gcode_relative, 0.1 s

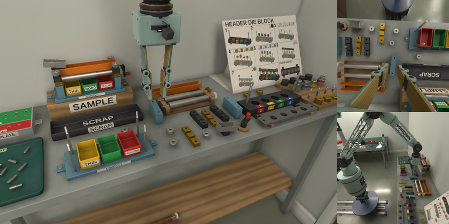R 857 -33 108, 0 0 -100, 9 100 0, 34. Base. Camera 235 219 472, 75 -36 -56, -42 -91 3

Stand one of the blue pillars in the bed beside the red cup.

G91 G1 X-0.1 Y0.4 Z-5.1
